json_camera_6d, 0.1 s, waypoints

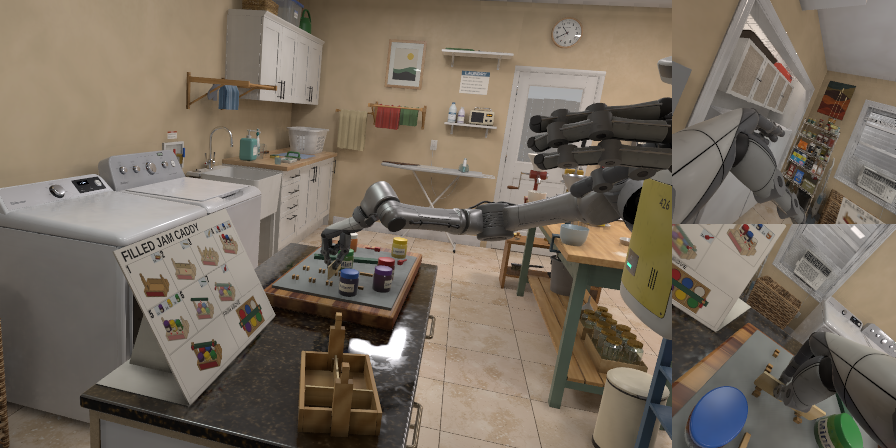R -10 113 1392, -12 96 24, -95 -18 24, 0, tips 18 44 133, 18 57 135, 7 47 77, -11 44 68. L 217 -61 467, -78 14 61, 62 29 73, 104, tips 9 10 133, 25 -112 135, 6 -113 135, -11 -113 131. Base. Camera 1465, 9 -97 -23
{"right": {"position": [-0.010, 0.113, 1.392], "rotation": [-0.280, 0.203, -0.938, -0.952, -0.184, 0.245], "gripper": 0.000, "thumb": [0.018, 0.044, 0.133], "index": [0.018, 0.057, 0.135], "middle": [0.007, 0.047, 0.077], "ring": [-0.011, 0.044, 0.068]}, "left": {"position": [0.217, -0.061, 0.467], "rotation": [0.077, -0.947, 0.311, 0.617, 0.290, 0.732], "gripper": 0.104, "thumb": [0.009, 0.010, 0.133], "index": [0.025, -0.112, 0.135], "middle": [0.006, -0.113, 0.135], "ring": [-0.011, -0.113, 0.131]}, "base": [0.000, 0.000, 0.000]}

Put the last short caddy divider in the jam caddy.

{"right": {"position": [-0.002, 0.063, 1.356], "rotation": [-0.196, 0.215, -0.957, -0.973, -0.167, 0.162], "gripper": 0.000, "thumb": [0.023, 0.085, 0.108], "index": [0.028, 0.015, 0.106], "middle": [0.007, 0.047, 0.074], "ring": [-0.011, 0.044, 0.065]}, "left": {"position": [0.217, -0.060, 0.466], "rotation": [0.078, -0.947, 0.312, 0.616, 0.292, 0.732], "gripper": 0.104, "thumb": [0.009, 0.010, 0.133], "index": [0.025, -0.112, 0.135], "middle": [0.006, -0.113, 0.135], "ring": [-0.011, -0.113, 0.131]}, "base": [0.000, 0.001, 0.000]}
